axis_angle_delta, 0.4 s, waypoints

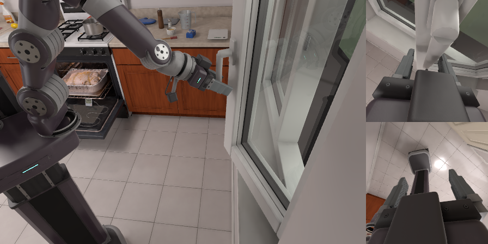R 394 -188 1355, 0 0 -100, 0 -100 0, 94. L 327 622 1371, 27 77 -58, 94 -34 -1, 56. Camera 759 192 1757, -63 41 -66, 59 80 -7

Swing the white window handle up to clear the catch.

right position: 0.1 0.0 0.0; rotation: 0.62 -0.79 0.01 0.1
left position: 0.1 0.0 0.0; rotation: -0.29 0.33 0.90 0.4; gripper: 0.0
